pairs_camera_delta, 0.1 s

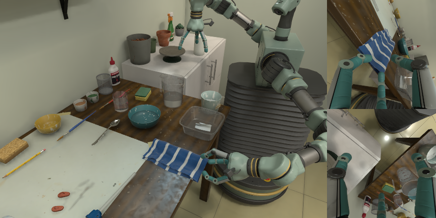R 169 -345 1269, 1 82 57, -29 54 -79, 142, tips 0 -82 147, 71 41 147, -71 41 147. L 158 197 828, -79 7 61, -37 -85 -38, 50, tips 0 33 147, 29 -17 146, -28 -17 147. Camera 679, -1 -82 -57

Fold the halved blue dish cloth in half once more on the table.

R: position x=+0 y=+0 z=+0 rotation rx=+0.0 ry=+0.0 rz=+0.0 | L: position x=+7 y=+24 z=+12 rotation rx=+2.6 ry=-4.2 rz=+6.9 grip=+1 thumb thumb_x=+0 thumb_y=+0 thumb_z=+0 index index_x=+0 index_y=+0 index_z=+0 middle middle_x=-1 middle_y=+0 middle_z=+0
